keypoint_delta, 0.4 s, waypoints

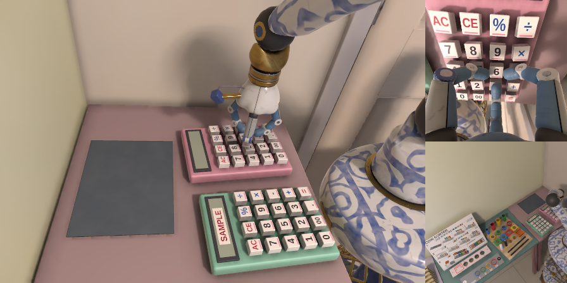R 134 463 541, 0 100 0, 27 0 96, 24, tips 0 -21 133, 18 11 133, -15 9 131. Base. Camera 505, 7 67 74, 99 -11 0

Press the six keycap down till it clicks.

R500496500499500495501500504t500501500i499500500m498501501 B500500500
